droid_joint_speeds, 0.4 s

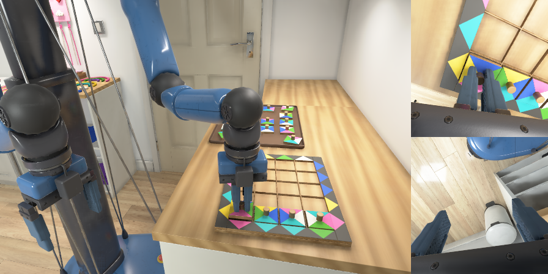R joints 8 -26 140 0 -114 -8, 258 -240 84, 0 0 -100, 0 100 0, 94. L joints -28 20 83 0 -103 -33, 501 -6 38, 0 0 -100, 87 50 0, 12. Torso joints 691. Base. Camera 672 -436 430, -46 77 -44, 87 48 -5

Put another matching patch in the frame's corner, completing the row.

[0.00, 0.00, 0.00, 0.00, 0.00, 0.00, 0.00, -0.01, 0.00, -0.05, 0.00, 0.05, 0.01, 0.93, 0.000, 0.000, 0.000, 0.000]
